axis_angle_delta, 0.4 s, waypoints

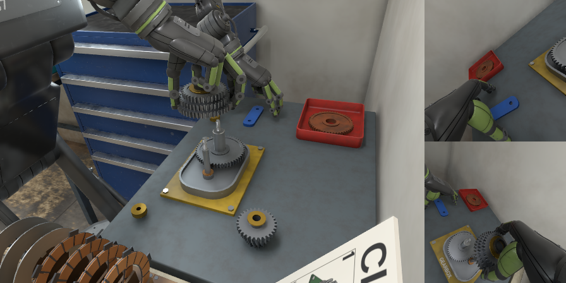R 446 3 186, 0 0 -100, 91 43 0, 81, tips 15 -1 125, 24 95 126, 7 95 126, -10 43 56, -22 42 51. L 448 269 27, 0 -1 -100, -100 -1 0, 96, tips 15 12 123, 24 -105 125, 6 -106 125, -10 -40 66, -21 -40 59. Base. Camera 653 -393 410, -37 73 -57, 91 40 -8

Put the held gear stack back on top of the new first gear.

right position: -0.6 5.3 -1.3; rotation: 0.97 -0.18 0.18 0.1; gripper: 6.6; thumb: 0.3 4.0 -0.3; index: -0.2 -2.1 0.0; middle: 0.0 -1.9 -0.2; ring: 0.0 0.0 0.0; little: 0.1 -0.1 0.1
left position: 0.0 0.0 0.1; rotation: 0.62 -0.39 -0.68 0.1; thumb: 0.1 0.1 -0.1; index: 0.0 -0.1 0.0; middle: 0.0 0.0 0.0; ring: 0.0 0.0 0.0; little: 0.0 0.0 0.0
base: 0.0 0.0 0.0
